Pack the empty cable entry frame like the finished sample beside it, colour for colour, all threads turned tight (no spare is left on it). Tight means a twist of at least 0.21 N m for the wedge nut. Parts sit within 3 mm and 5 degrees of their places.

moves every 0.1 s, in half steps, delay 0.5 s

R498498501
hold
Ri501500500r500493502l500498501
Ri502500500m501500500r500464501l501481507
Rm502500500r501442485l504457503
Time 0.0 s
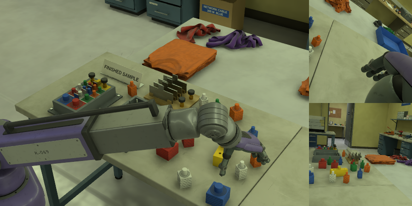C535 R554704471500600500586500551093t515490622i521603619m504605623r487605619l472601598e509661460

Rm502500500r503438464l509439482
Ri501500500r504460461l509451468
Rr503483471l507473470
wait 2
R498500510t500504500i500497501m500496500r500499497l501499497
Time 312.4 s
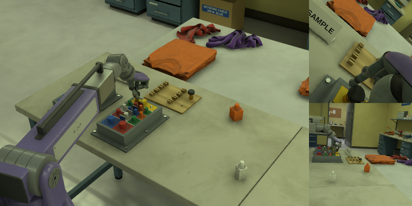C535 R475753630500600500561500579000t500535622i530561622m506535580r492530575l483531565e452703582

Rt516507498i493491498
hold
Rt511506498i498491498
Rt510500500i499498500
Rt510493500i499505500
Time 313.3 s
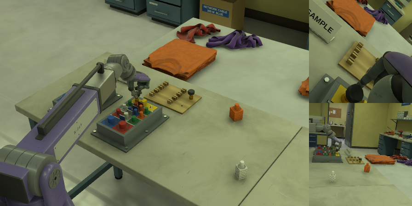C535 R476753630501600500561500579004t507531621i516566623m506535580r492530575l483531565e452703582

Rt499499500
Rm500500501
Ri500501500m500501506r499501502l500501504
Rr499501503l499501506
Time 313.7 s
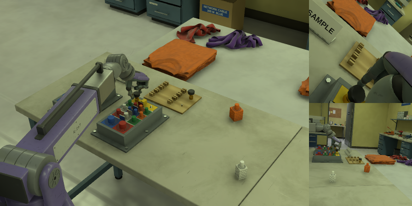C535 R475753630500600500561500579014t516524622i515572623m506535580r492530575l483531565e452703582

Rt499501500i500495499m500501505
Rt500505500i501492499
Ri501494499
Rt500504500i500503500
Rt500500499i500502500
Rt501514496i501487498m500499498r500499497l501500499
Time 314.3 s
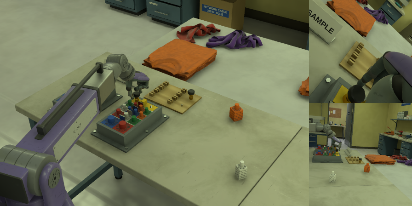C535 R475753630500600500561500579016t515523622i515572623m506536585r491531578l482532569e452703582

Rt503527489i504472492m500498496r501499496l502499496
Rt504535483i506463486
Rm500498496r500499496l502499496
Rt505535483i506464486m501498496r500499496l501499496
Rm501498496r500499496
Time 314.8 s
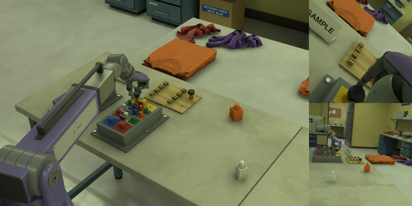C535 R475753630500600500561500579012t515526622i515570623m506536587r491531578l481532570e452703582

R501498497500506500500m500499496r500499496l501500496
R501498497500512500500m500499496r500499496l501500496
R499498498500516500500m500499496r500499496
R499498498500516500500m500499496r500499496l500500497
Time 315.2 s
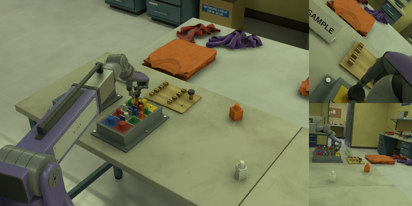C535 R475753630500600500561500579007t515529621i516567623m506534583r492530575l483531566e452703582

R501498497500516500500t505528488i504471490m500499496r500499496
R501498497500516500500t505519493i503480495m500499496r500500496l500500498
R499498498500516500500m500500496r500500496l500501498
R498498501500514500500t504523491i494477493
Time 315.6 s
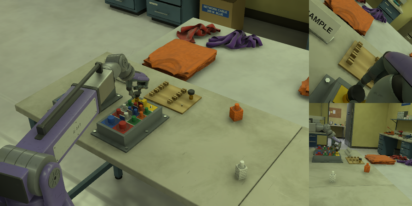C535 R475753630500600500564500577006t515529621i516567623m507533578r492529570l484530561e451703582

R501498497500514500500t508527489i500472491
R503498497500516500500t511530487i503469489m500501498r500501498l501500501
R502498495500516500500t512534483i504466486m500501499
R501498497500516500500t512535482i503464485
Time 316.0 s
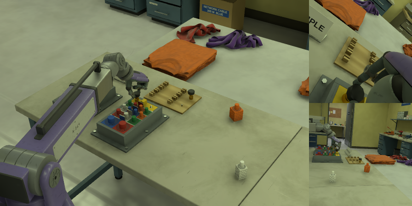C535 R475753630500600500573500569005t515529621i525566623m507531573r492528566l483530557e449703584

R502498495500518500500i505465486l500500501
R502498495500516500500
R500498496500512500500
R501498497500510500500
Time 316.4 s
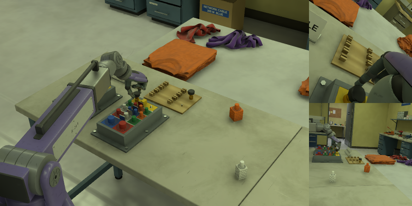C535 R475753630500600500579500561005t511529621i519567623m507532570r492528564l483531556e447703586

R501498497500508500500
R501498497500506500500t513535482
R500498496499506498500
R500498496499508498500
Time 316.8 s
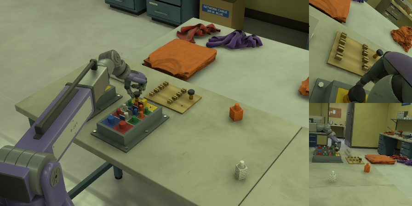C535 R475753630500600501585500552006t512529621i517567623m507533570r492529564l483531556e446703588

R503498497498512501500t514535481i504465485
R503498497498514501500
R500498496500512500500
R500498496500508500500
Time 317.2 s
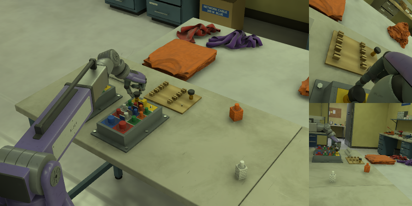C535 R474753630500600501588500548006t512529621i518567623m507533570r492529564l483531556e445703589

R500498496500508500500
R503498497500508500500t514535482i505465486
R501498497500506500500
R501498497500506500500
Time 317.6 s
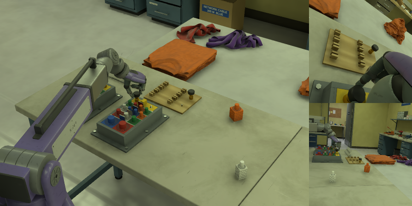C535 R475753630500600500590500543006t512529621i517566623m507533570r492529564l483531556e444703590

R499498498500510500500i506467487
R499498498500516500500
R499496498500518500500
R500498500500516500500
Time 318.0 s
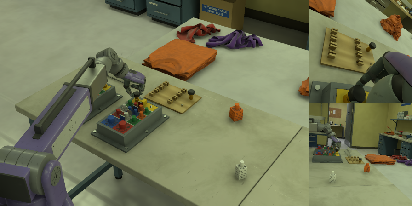C535 R475753630500600500592500538006t514529621i516567623m507533570r492529564l483531556e444703591

R500498500500516500500t507535482i506466487
R500498500500516500500
R499498498500518500500
R501496497500516500500
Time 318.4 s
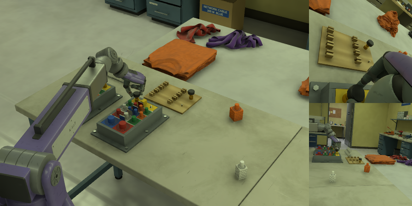C535 R475753630500600500595500532006t519529621i516567623m507533570r492529564l483531556e443703593

R501498497500514500500
R501498497500510500500
R501498497500508500500
R501496497500506500500
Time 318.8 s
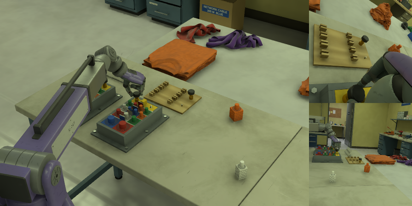C535 R475753630500600500598500522006t518529621i515567622m507533570r492529564l483531556e442703596

R501498497499506498500
R501498497499508498500
R501498497500508500500
R501498497500506500500
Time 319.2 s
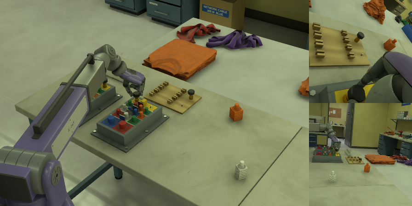C535 R474753630500600500599500514006t517529621i515567623m507533570r492529564l483531556e442703598

R501498497500506500500
R501498497500508500500t508535482
R502498499502508499500
R501498497500508500500
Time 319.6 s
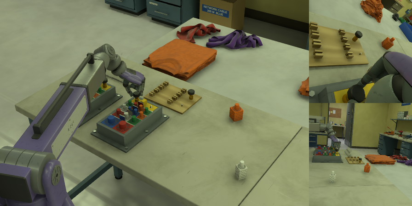C535 R474753630501600500599500510006t517529621i515567623m507533570r492529564l483531556e441703599

R501498497500510500500
R501498497500514500500
R501498497500518500500
R501498497500518500500
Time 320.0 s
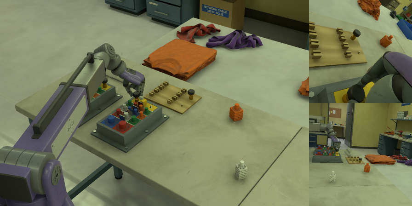C535 R474753630500600500600500507006t516529621i515567623m507533570r492529564l483531556e441703600

R501496497500514500500
R500498496500510500500
R500498496500508500500
R500498496500506500500
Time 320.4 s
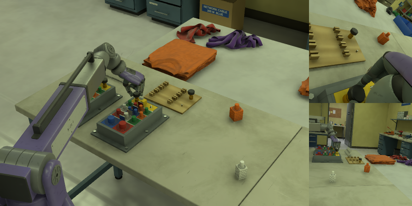C535 R474753630500600500600500501006t515529621i515567623m507533570r492529564l483531556e441703601

R501498497500506500500
R500498496500508500500
R500498496500508500500
R500498496500508500500
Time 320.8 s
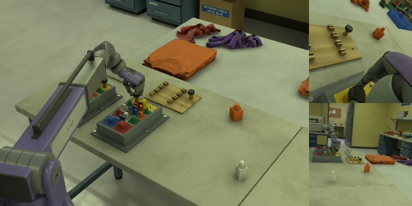C535 R474753630500600500600500492006t514529621i515567623m507533570r492529564l483531556e441703604

R500496496500508500500
hold
R500498496500506500500
R500498496500508500500
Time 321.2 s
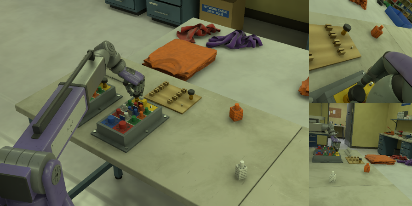C535 R474753630500600500599500489006t514529621i515567623m507533570r492529564l483531556e441703605

R500498496497508499500
R500498496497508499500
R500498496500508500500
R500498496500508500500
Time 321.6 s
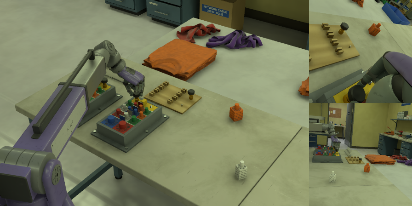C535 R474753630500600500599500485006t513529621i515567623m507533570r492529564l483531556e441703605

R500496496500508500500
R500498496500508500500
R500498496500512500500t513535482
R500498496500514500500
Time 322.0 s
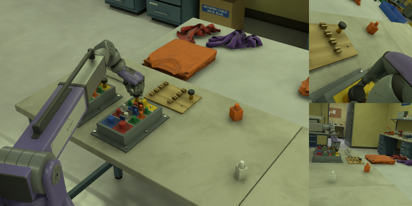C535 R474753630501600500598499481006t513529621i515567623m507533570r492529564l483531556e441703607

R499498498500496500500
hold
hold
hold
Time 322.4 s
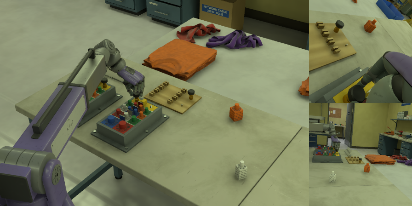C535 R474753630501600500597500477006t513529621i515567622m507533570r492529564l483531556e441703608

hold
R501498497500508500500
R501498497500514500500
R499498498500518500500
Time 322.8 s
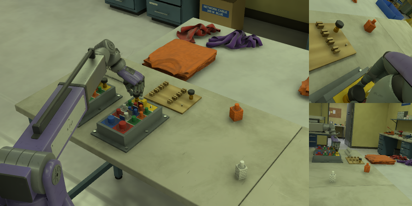C535 R474753630501600500598500478006t514529621i515567622m507533570r492529564l483531556e441703608

R499498498500518500500
R501498497500498500500
hold
hold
hold
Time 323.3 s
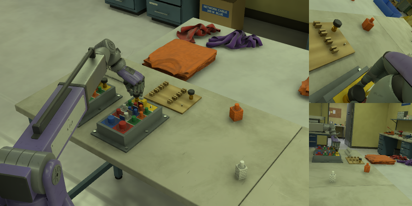C535 R474753630501600500596499473006t513529621i515567622m507533570r492529564l483531556e441703609

hold
Rt512531486i505471490
Rt506514496i502487497r500500499
Rt500499500i499500500r500500499l499500500
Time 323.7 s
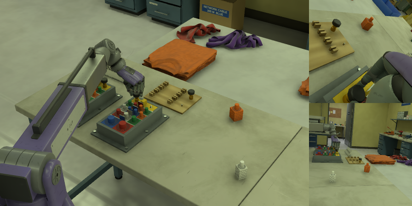C535 R474753630501600500596499473006t514529621i515567623m507533570r492529564l483531556e441703609

Ri499501500r499500500l499500500
Ri499501500r499500500l501500500
R499498498t501500500i500501500r500500501l501500500
Rt501499500i500502500r501500500
Rt501495500i499505500m500500503r500500503l500500502
Rt502494500i500506500m500500507r499501505l500500508
Rt501496500m500502512r499501506l500500510
Ri500502500m500502507l500500506
Ri500499500m500501504r500500505l500501507
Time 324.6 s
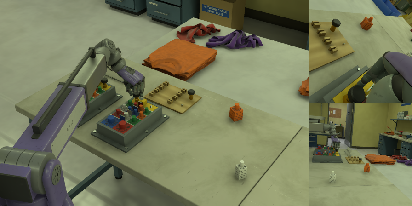C535 R474753630501600500596499472010t513526621i515569623m507533570r492529564l483531556e441703609

Ri500498500m499501503r500500505l500501506
Rl500501506
Rm500501503r500501502l500501502
Rm500501503r500501501l500501502
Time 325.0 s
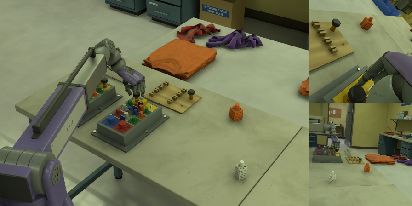C535 R474753630501600500596499472018t514521621i515575623m507533579r492530571l482531563e441703609

R501492497m500501503r500501501
R501476497m500501503
R509464501500496500500
R527468508500484500500
R548480517500474500500
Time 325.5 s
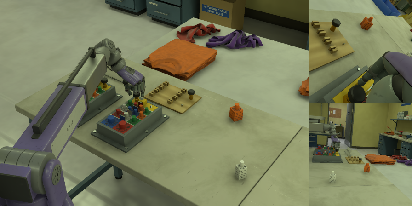C535 R474753630501600500596499472018t514521621i515574623m506535583r492530577l482532569e441703609

R563490521500466500500
R570494523502462499500
R570496523502460499500
R570498523502458499500
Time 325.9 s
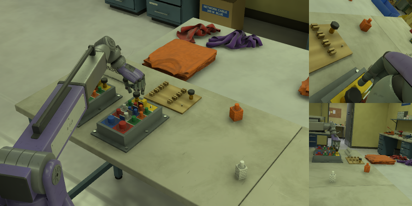C535 R475749630501600500596499473019t514521621i515574623m507536586r492531578l482532570e442700609

R570498523502458499500
R570498523502460499500
R570498523502460499500
R570498523502460499500
